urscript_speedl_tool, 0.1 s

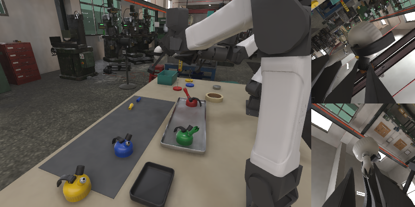R 101 100 743, -99 -13 12, -17 76 -63, 36. L 42 72 718, 8 2 100, -69 -72 7, 18. Camera 363, 0 43 90, 100 -1 0

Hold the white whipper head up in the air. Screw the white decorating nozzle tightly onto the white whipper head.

speedl(in_tool([0.019, 0.045, 0.001, -0.12, 0.01, -2.26]), a=5) # right
rq_move(133) # right
speedl(in_tool([0.000, 0.000, 0.000, 0.00, 0.00, 0.00]), a=5) # left
rq_move(229) # left
